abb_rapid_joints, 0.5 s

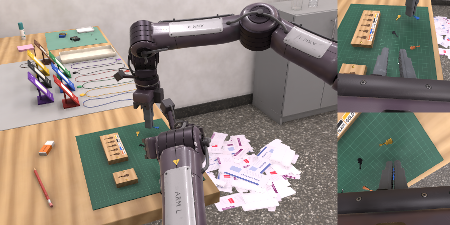R joints 112 25 -130 49 -80 36 -70, 634 -317 36, 0 2 -100, 2 -100 -2, 2. L joints 72 19 -74 99 -40 -36 -93, 560 -164 67, 58 -62 -52, -77 -64 -9, 18. Torso joints 605. Camera 290 539 567, 27 -84 -48, -96 -29 -4
T_ROB_R: MoveAbsJ [112.0,24.6,-130.0,48.7,-79.6,35.7,-70.4], vmax, fine, tool0;
T_ROB_R: g_MoveTo 2.4;
T_ROB_L: MoveAbsJ [71.8,18.5,-74.3,99.2,-40.0,-36.0,-93.4], vmax, fine, tool0;
T_ROB_L: g_MoveTo 18.0;
Set_torso [604.5];

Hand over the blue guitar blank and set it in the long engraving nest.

T_ROB_R: MoveAbsJ [111.5,20.0,-129.8,44.3,-77.1,44.5,-65.4], vmax, fine, tool0;
T_ROB_R: g_MoveTo 4.0;
T_ROB_L: MoveAbsJ [72.4,8.8,-90.0,92.2,-8.9,-53.0,-103.0], vmax, fine, tool0;
